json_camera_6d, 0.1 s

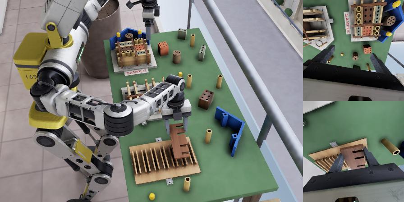R 100 112 1299, 8 82 56, 99 -14 6, 59. L -8 -327 1493, 1 67 74, 9 -74 67, 110. Base. Camera 1112, -2 -67 -74
{"right": {"position": [0.100, 0.112, 1.299], "rotation": [-0.130, -0.550, 0.825, 0.989, -0.136, 0.065], "gripper": 0.059}, "left": {"position": [-0.008, -0.327, 1.493], "rotation": [-0.996, -0.058, 0.073, 0.092, -0.737, 0.669], "gripper": 0.110}, "base": [0.000, 0.000, 0.000]}

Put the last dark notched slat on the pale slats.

{"right": {"position": [0.089, 0.080, 1.302], "rotation": [0.087, -0.704, 0.704, 0.996, 0.048, -0.075], "gripper": 0.049}, "left": {"position": [-0.008, -0.328, 1.493], "rotation": [-0.996, -0.060, 0.073, 0.093, -0.738, 0.668], "gripper": 0.110}, "base": [0.000, 0.000, 0.000]}
